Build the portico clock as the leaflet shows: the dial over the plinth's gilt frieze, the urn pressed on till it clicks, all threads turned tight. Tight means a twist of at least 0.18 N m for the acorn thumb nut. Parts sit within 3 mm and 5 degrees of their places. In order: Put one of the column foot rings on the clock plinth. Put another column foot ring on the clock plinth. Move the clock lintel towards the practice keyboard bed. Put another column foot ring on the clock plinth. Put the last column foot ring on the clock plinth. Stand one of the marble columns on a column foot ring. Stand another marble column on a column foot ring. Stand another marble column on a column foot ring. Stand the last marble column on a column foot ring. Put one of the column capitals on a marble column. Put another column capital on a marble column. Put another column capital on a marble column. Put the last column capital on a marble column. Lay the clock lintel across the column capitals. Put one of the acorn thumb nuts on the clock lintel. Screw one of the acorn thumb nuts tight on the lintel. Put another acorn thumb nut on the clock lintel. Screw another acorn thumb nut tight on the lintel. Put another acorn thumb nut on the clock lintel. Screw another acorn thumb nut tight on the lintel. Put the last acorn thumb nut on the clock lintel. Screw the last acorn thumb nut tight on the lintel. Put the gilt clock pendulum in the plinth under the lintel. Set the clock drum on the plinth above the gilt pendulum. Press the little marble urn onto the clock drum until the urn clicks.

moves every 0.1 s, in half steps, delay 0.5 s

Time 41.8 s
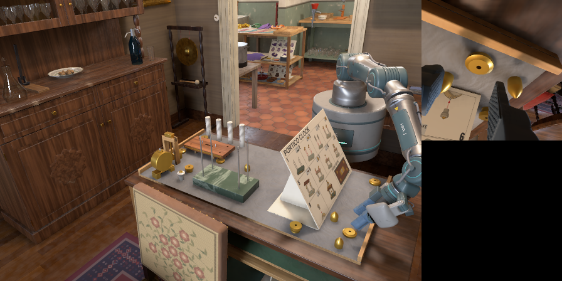C527 R604683446448584517457491410056e649591522

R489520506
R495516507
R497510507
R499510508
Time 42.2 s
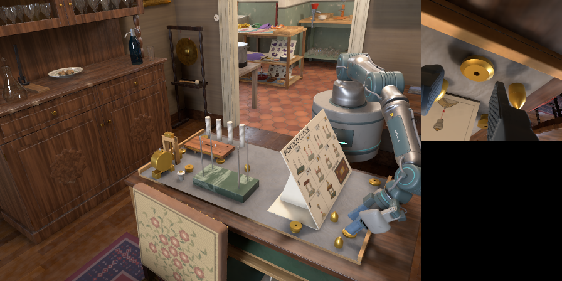C527 R600690447448584517457491410056e647595522

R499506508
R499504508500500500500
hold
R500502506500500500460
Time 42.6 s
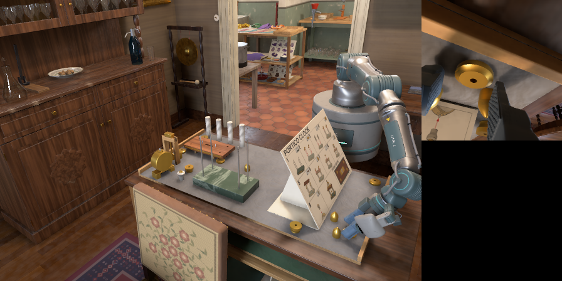C527 R599693448448584517457491410056e646597522

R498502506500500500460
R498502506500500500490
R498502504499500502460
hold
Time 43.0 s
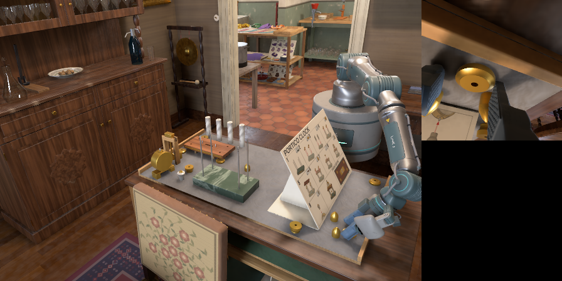C527 R599694448448584517457492410056e646598522

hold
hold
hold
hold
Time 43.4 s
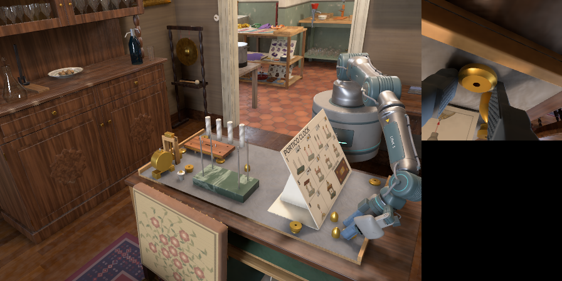C527 R599694448448584517457492410045e646598522

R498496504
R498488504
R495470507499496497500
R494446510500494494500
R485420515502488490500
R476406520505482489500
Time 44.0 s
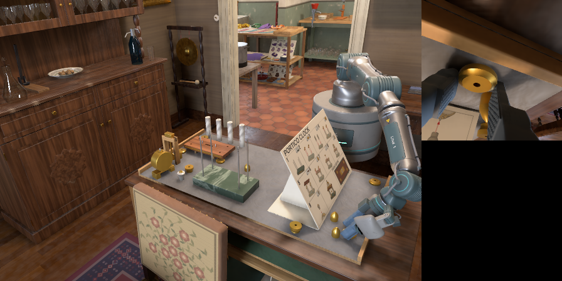C527 R599694448448583517457491410039e646598522

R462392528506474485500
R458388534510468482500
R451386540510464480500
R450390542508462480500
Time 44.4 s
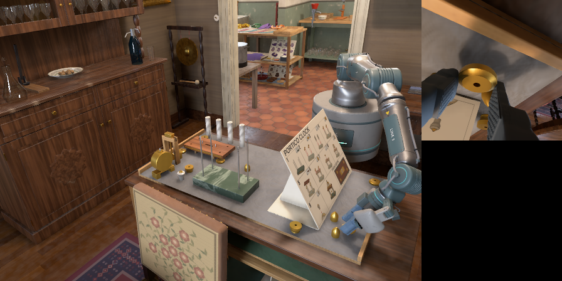C527 R597685449450585515461493408039e645586523

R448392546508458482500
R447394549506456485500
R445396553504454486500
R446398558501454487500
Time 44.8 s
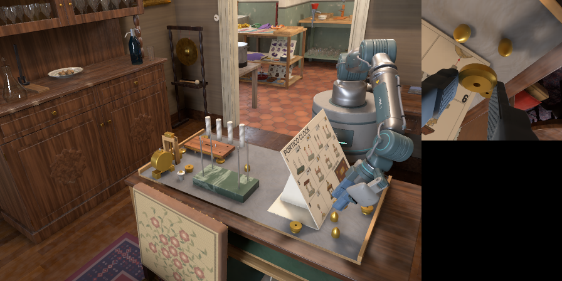C527 R589663455457590510482502402039e638562532

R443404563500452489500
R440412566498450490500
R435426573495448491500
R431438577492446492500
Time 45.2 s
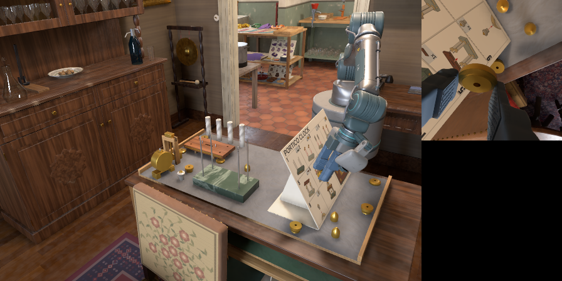C527 R578642465466594501514506401039e632543546

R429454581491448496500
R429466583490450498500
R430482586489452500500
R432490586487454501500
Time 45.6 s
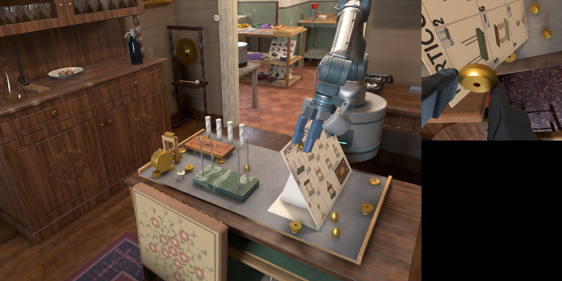C527 R566624478475596488548502412039e627528563

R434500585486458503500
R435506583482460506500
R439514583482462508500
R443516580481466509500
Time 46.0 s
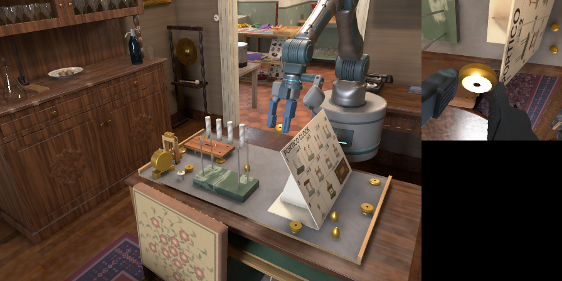C527 R551617494484595473576494435039e621521578

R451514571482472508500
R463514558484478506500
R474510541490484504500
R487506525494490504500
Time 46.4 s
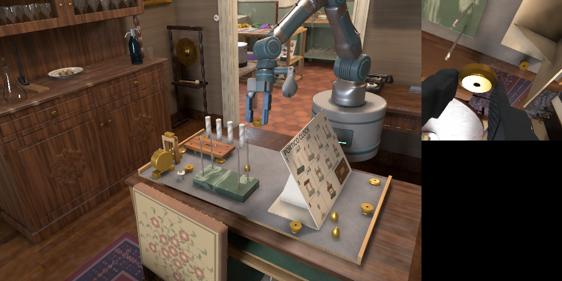C527 R537619512491590458591490460039e613520588

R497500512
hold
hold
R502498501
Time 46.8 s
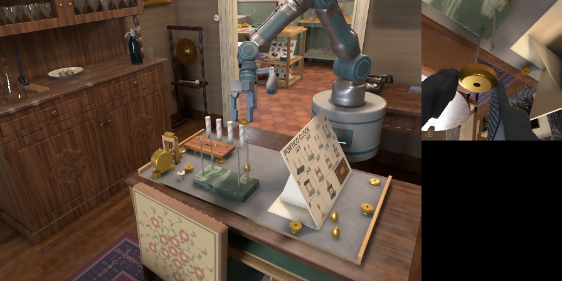C527 R528622524496584446597490477039e606522595

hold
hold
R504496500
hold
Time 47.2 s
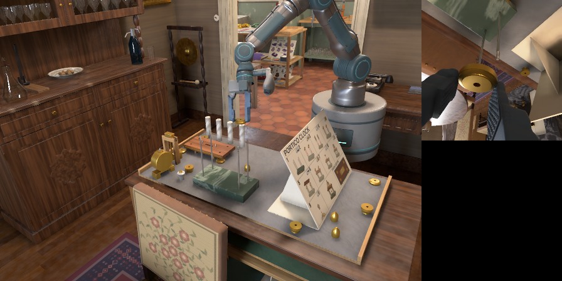C527 R527623525496584445597491479039e605522596

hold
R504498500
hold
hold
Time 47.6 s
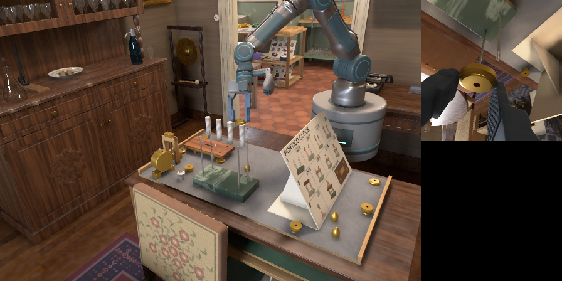C527 R527623525496584445597491479039e605522596

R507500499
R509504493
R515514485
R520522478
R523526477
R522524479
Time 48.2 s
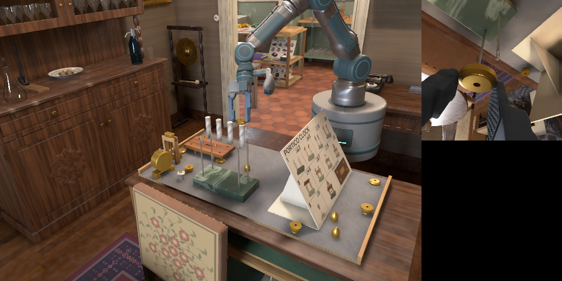C527 R527623525496584445597491479039e605522596

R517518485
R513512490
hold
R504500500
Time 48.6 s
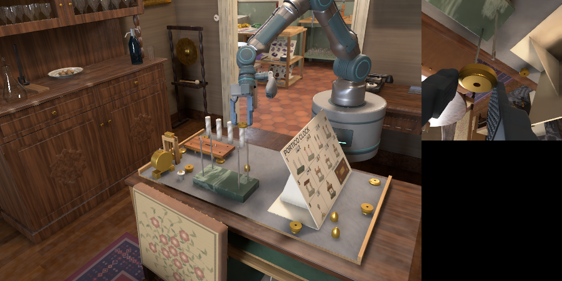C527 R530627521496584446597491479039e605523593

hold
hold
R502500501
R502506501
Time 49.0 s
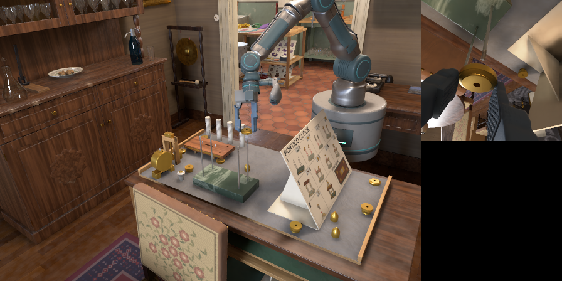C527 R533631518496584446597491479039e605524592

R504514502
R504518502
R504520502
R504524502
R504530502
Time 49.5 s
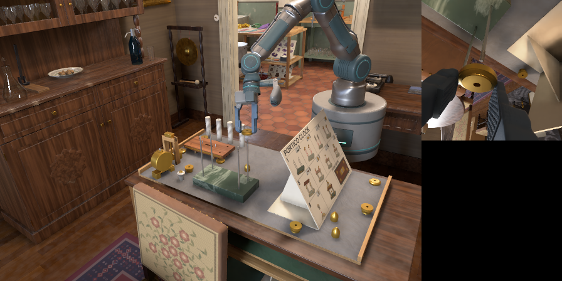C527 R533632518496584446597491479039e604524591

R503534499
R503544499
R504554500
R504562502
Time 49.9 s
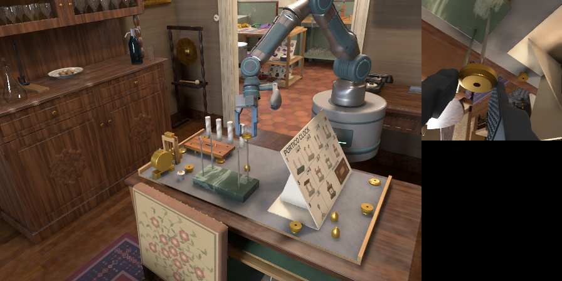C527 R533637519496584445597491479039e603526590

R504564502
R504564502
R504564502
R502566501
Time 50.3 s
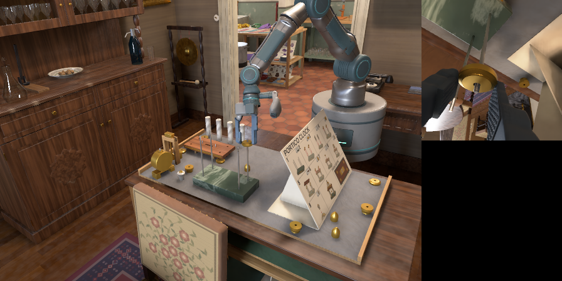C527 R533646518496584446597491479039e599530588

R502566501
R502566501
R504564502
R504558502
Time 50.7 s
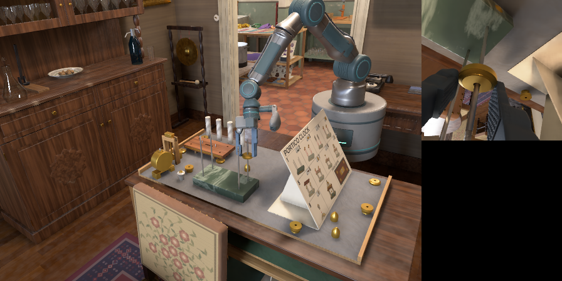C527 R533660518496584445597490479039e593537585

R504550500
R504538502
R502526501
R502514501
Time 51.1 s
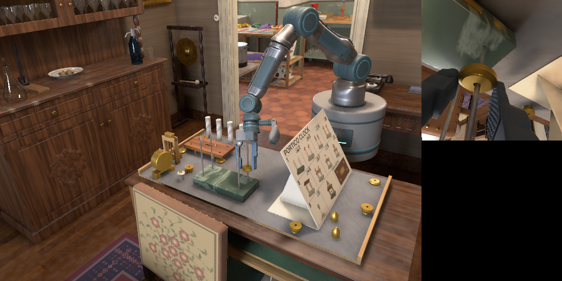C527 R533675518496584445597491479039e587546582

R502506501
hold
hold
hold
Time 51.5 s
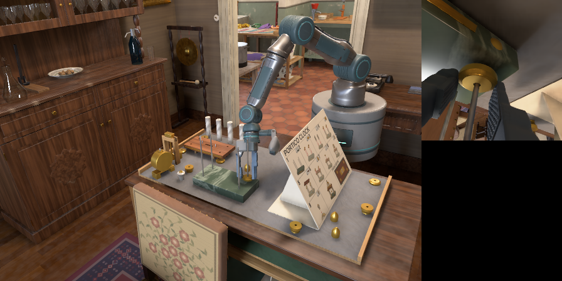C527 R533684518496584445597491479039e584552580

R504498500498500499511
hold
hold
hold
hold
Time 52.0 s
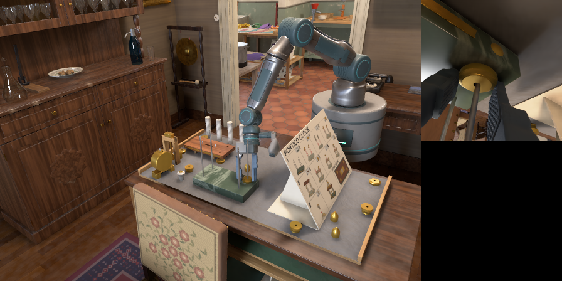C527 R533685518496584445597491479039e583553580

hold
hold
hold
R504494502
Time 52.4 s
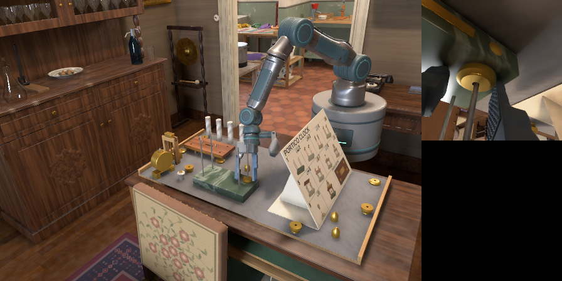C527 R533685518496583445597490479050e583553580

R504486500
R506466500500498500500
R508446501501498503500
R510418502502496505500
R510400502504494506500
R507384503507492509500
R508378506509490510500
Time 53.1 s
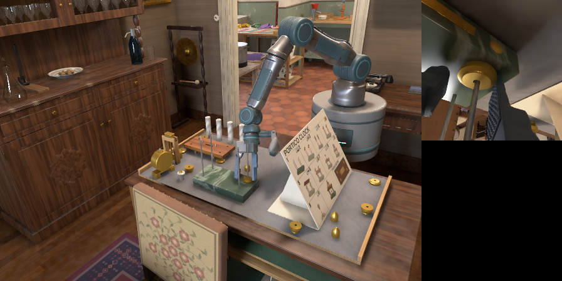C527 R533682518497583445597490479050e584551580

R514374504512486512500
R521376502518482514500
R537384500522478514500
R555394499525476513500
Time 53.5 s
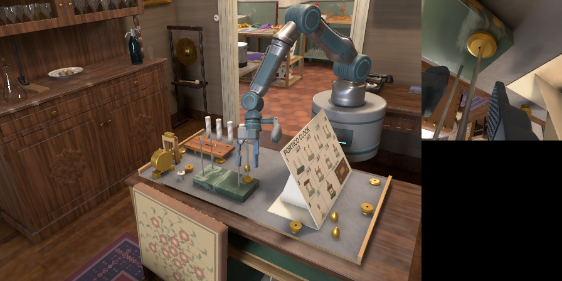C527 R534663519494585447598495482050e593537584

R576412495528476512500
R596432492531476509506
R612454490534476508500
R621474490534476506500
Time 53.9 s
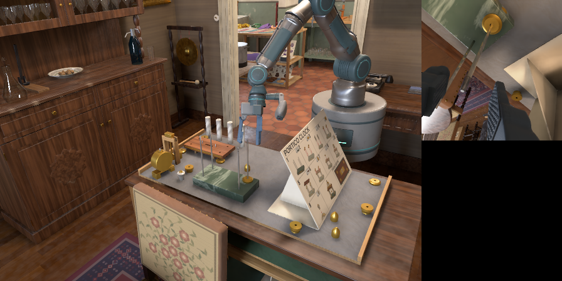C527 R538639519492589456600506494050e608523588

R626490489533478503500
R629504493534478501500
R628514495536478502500
R626524498535480504500
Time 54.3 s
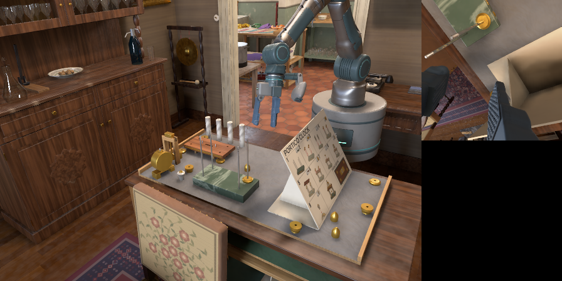C527 R556624518491596474598513513056e624514589

R622536503535482504500
R618544508535482504500
R613552510535482504500
R609558513533482505500
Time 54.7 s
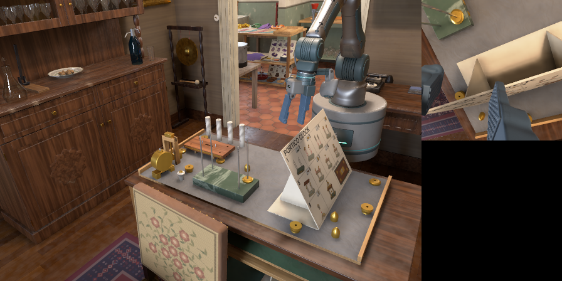C527 R581624517490599496594511531056e635511586

R605566518531482504500
R602570521530484506500
R597574521528484505500
R594576519527482507500
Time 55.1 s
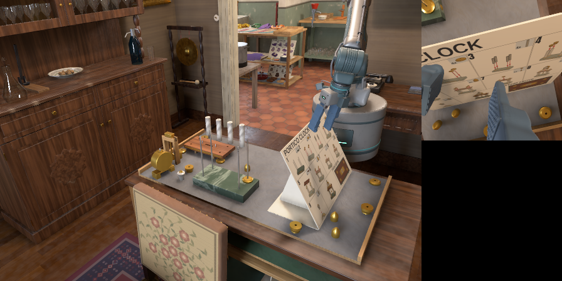C527 R605633517484597519589505545056e643514576

R591578521523482507500
R588580522521484507500
R584580522518484508500
R578580520517486507500
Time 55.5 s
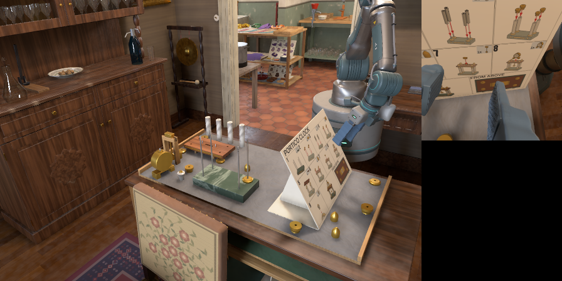C527 R626647521476590538583499556056e652521562

R568570518513488505500
R555558514509492504500
R537540511506494502500
R523524507
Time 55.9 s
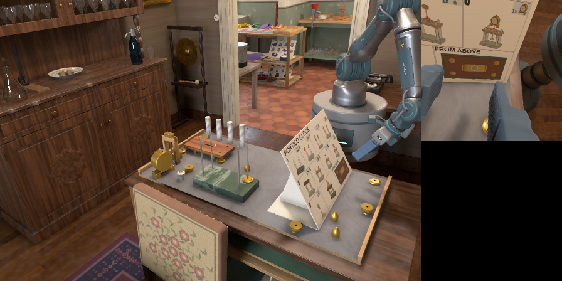C527 R644664524465581548575494565056e665534547

R510508506500498500500
R503500503
R499498502
hold
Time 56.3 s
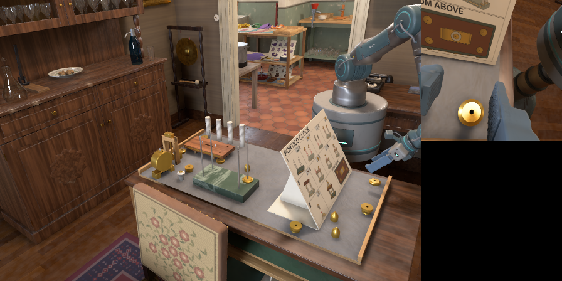C527 R656677527458575551571492570056e676546539

hold
hold
R498498504
R496498505
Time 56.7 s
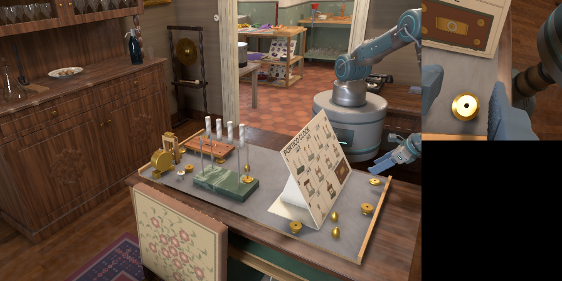C527 R658678527457575551570492571056e677547539

hold
hold
hold
R501502503
R501508503
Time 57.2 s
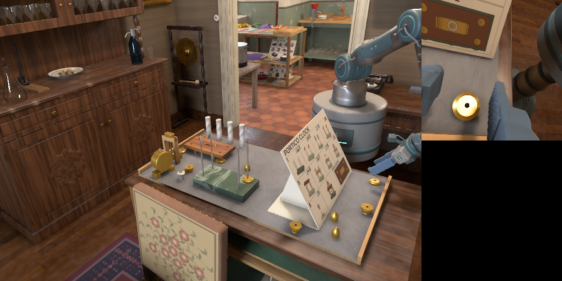C527 R657678527457575551570492571056e677547539

R503518503
R503528503
R501534503
R501538503
R501536503
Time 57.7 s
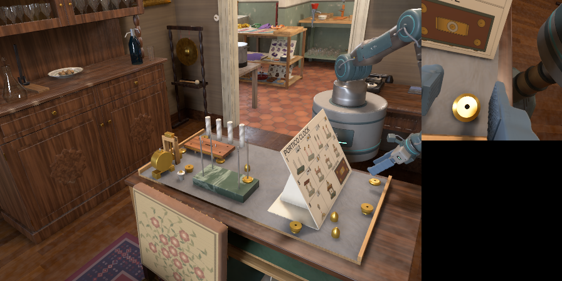C527 R657679527458575551570492571056e677547538

R501532503
R499524502
R497518501
R498512499
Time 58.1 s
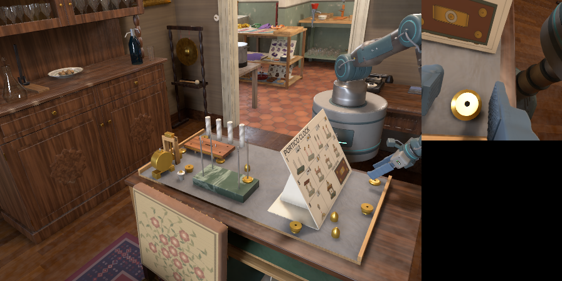C527 R658685527457574551570491571056e678553535

R498506499
R497502501
R497502501
hold
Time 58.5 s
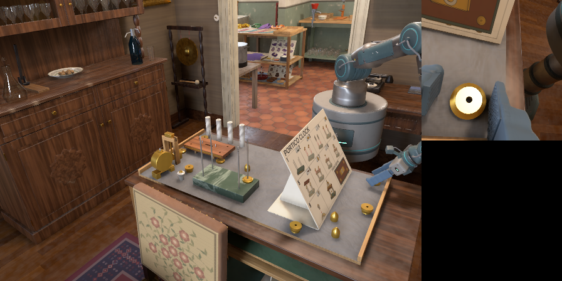C527 R658692527457574552570491571056e679558533

hold
hold
R498500504501500498490
R498500504501500498490
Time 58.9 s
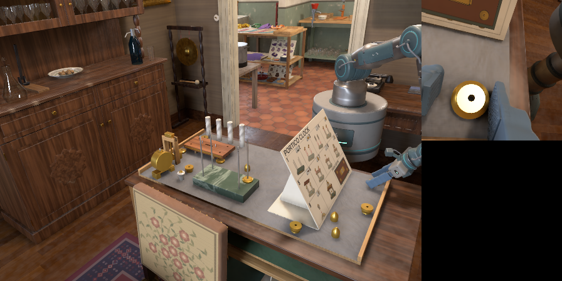C527 R658693527457575551570492571056e678559532

R498500504501500498460
R500500506503500499460
R500500506503500499490
R500500504500500500490
R500500504500500500490
R500500504501500498490
